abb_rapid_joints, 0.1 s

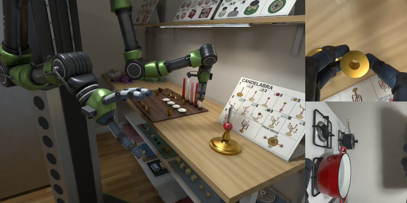R joints 10 -36 141 -1 -63 1, 437 -285 342, 97 -18 -14, 14 -2 99, 126, tips 0 -75 146, 12 74 147, -12 74 147. L joints 12 5 104 -40 -108 -105, 449 359 197, -7 -6 -100, -20 98 -5, 20, tips 0 19 146, 12 -18 146, -12 -18 147. Torso joints 816. Base. Camera 612 -606 535, -38 85 -36, 91 41 0
T_ROB_R: MoveAbsJ [10.0,-36.1,140.9,-0.6,-62.7,0.5], vmax, fine, tool0;
T_ROB_R: g_MoveTo 126.1;
T_ROB_R: Set_thumb [0.0,-74.9,145.6];
T_ROB_R: Set_index [11.5,73.7,146.7];
T_ROB_R: Set_middle [-11.5,73.7,146.7];
T_ROB_L: MoveAbsJ [11.7,4.7,104.3,-39.7,-108.0,-105.0], vmax, fine, tool0;
T_ROB_L: g_MoveTo 19.5;
T_ROB_L: Set_thumb [0.0,18.8,145.6];
T_ROB_L: Set_index [11.5,-18.0,146.2];
T_ROB_L: Set_middle [-11.5,-17.6,146.9];
Set_torso [815.8];
Set_base [0.0,0.0,0.0];

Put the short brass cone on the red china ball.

T_ROB_R: MoveAbsJ [10.0,-36.1,140.9,-0.5,-62.7,0.4], vmax, fine, tool0;
T_ROB_R: Set_thumb [0.0,-74.8,145.6];
T_ROB_R: Set_index [11.5,73.6,146.8];
T_ROB_R: Set_middle [-11.5,73.6,146.8];
T_ROB_L: MoveAbsJ [5.8,11.7,99.5,-39.2,-107.7,-109.7], vmax, fine, tool0;
T_ROB_L: g_MoveTo 18.1;
T_ROB_L: Set_thumb [0.0,18.9,145.2];
T_ROB_L: Set_index [11.5,-17.9,146.1];
T_ROB_L: Set_middle [-11.5,-15.6,146.1];
